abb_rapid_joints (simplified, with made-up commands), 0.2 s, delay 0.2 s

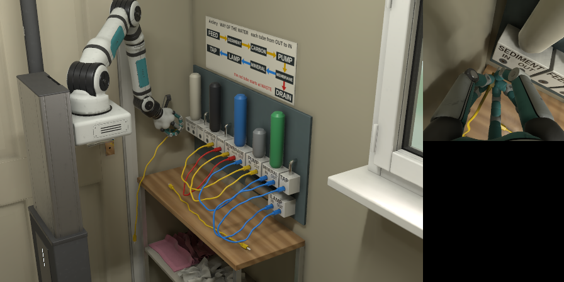R joints -41 55 112 32 -36 121, 567 336 1010, 70 19 -69, -22 -86 -47, 5, tips 0 -11 142, 16 -6 146, 8 5 142, 0 11 143, -18 -4 147. Torso joints 935. Base. Camera -578 -1834 1956, 48 79 -38, 85 -52 -1
MoveAbsJ [-40.9,55.5,112.3,32.4,-36.1,121.1], v10, fine, tool0;
g_MoveTo 5.4;
Set_thumb [0.0,-10.6,142.3];
Set_index [15.7,-6.3,145.8];
Set_middle [8.5,5.4,142.1];
Set_ring [-0.4,11.4,142.5];
Set_little [-17.9,-3.8,146.7];
Set_torso [935.3];
Set_base [0.0,0.0,0.0];

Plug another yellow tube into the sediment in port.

MoveAbsJ [-40.9,55.9,112.0,32.3,-36.8,121.2], v10, fine, tool0;
g_MoveTo 5.9;
Set_thumb [0.0,4.9,132.2];
Set_index [-12.3,3.7,123.8];
Set_middle [-8.0,-11.2,124.6];
Set_ring [8.6,-11.5,124.6];
Set_little [15.6,4.7,122.1];
Set_base [0.1,0.1,0.0];
